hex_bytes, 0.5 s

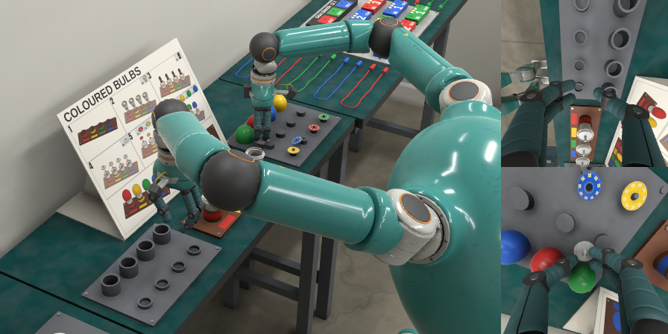R 47 1117 1758, -1 100 0, 4 0 -100, 16, tips 0 -18 146, 12 14 146, -12 16 147. L -127 1035 1303, 1 100 -1, -88 1 47, 26, tips 0 22 146, 12 -21 147, -12 -21 146. Base. Camera 1143, 1 57 82, 100 -2 0

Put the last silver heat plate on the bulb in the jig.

7F97FE829800800800FFF8008718038007938038007A3801800800800800800800CAD800800800800800800800800800800800800
